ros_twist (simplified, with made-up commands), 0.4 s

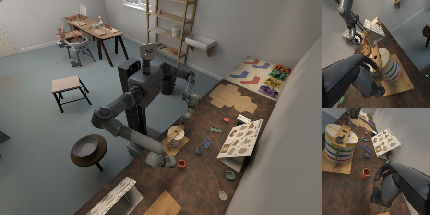R 472 -408 942, 0 2 -100, 71 70 1, 7, tips 17 30 108, 25 63 109, 6 44 75, -13 40 66. L 429 -19 956, 1 -1 -100, 0 100 -1, 33, tips 17 -14 124, 27 -82 125, 6 -44 75, -13 -40 67. Base. Camera 568 -755 1859, -31 62 -72, 88 48 4

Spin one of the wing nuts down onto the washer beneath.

right_twist: {linear: {x: 0.000, y: 0.000, z: 0.000}, angular: {x: 0.00, y: 0.00, z: 0.00}}
right_gripper: {position: 0.007}
right_thumb: {thumb_x: 0.000, thumb_y: 0.000, thumb_z: 0.000}
right_index: {index_x: 0.000, index_y: 0.000, index_z: 0.000}
right_middle: {middle_x: 0.000, middle_y: 0.000, middle_z: 0.000}
right_ring: {ring_x: 0.000, ring_y: 0.000, ring_z: 0.000}
left_twist: {linear: {x: 0.033, y: 0.065, z: -0.002}, angular: {x: 0.00, y: 0.00, z: 0.00}}
left_gripper: {position: 0.032}
left_thumb: {thumb_x: 0.000, thumb_y: 0.000, thumb_z: 0.000}
left_index: {index_x: 0.000, index_y: 0.003, index_z: 0.000}
left_middle: {middle_x: 0.000, middle_y: 0.000, middle_z: 0.000}
left_ring: {ring_x: 0.000, ring_y: 0.000, ring_z: 0.000}
cmd_vel: {linear: {x: 0.000, y: 0.000}, angular: {z: 0.000}}
